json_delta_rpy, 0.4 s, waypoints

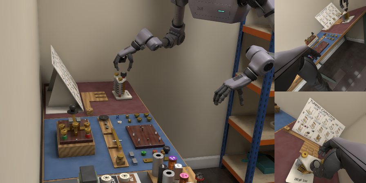R 297 -400 172, 4 -4 -100, 67 -74 6, 45, tips 14 17 124, 23 77 125, 5 77 125, -11 40 64, -27 37 58. L 368 288 188, 3 -4 -100, -64 77 -5, 96, tips 15 12 123, 26 -105 124, 5 -106 125, -16 -106 122, -40 -102 103. Base. Camera 1701 851 721, -73 -59 -34, -64 76 5

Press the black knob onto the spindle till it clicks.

{"right": {"position": {"x": 76.8, "y": 22.8, "z": 43.5}, "rotation": {"roll": 0.1, "pitch": 0.1, "yaw": 0.0}, "grip": 0.73, "thumb": {"thumb_x": 1.0, "thumb_y": -12.9, "thumb_z": 0.4}, "index": {"index_x": 1.3, "index_y": 12.3, "index_z": 0.0}, "middle": {"middle_x": 0.0, "middle_y": 12.2, "middle_z": 0.0}, "ring": {"ring_x": -0.2, "ring_y": -0.2, "ring_z": 0.6}, "little": {"little_x": -0.1, "little_y": 0.1, "little_z": 1.2}}, "left": {"position": {"x": 0.6, "y": 0.6, "z": 0.6}}, "base": {"forward": 0.1, "left": -0.2, "turn_left": 0.0}}
